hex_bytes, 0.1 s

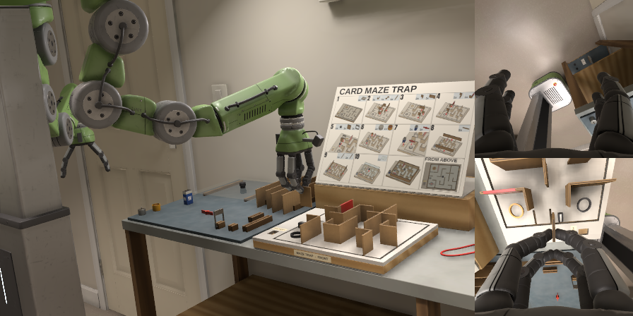R 117 334 1340, -1 100 0, -72 -1 -70, 0, tips 19 -6 146, 18 7 146, -18 4 145, -18 -5 145. L -557 325 1833, 0 100 0, 97 0 23, 126, tips 18 74 147, 18 -74 147, -18 -74 147, -18 74 147. Base. Camera 462, -2 18 98, 99 10 0

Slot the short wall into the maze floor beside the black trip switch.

80F80289D8027FC7E7FF4800800800800800800800800800800800800800800800800800800000800800800800800800800800800800800800800800800
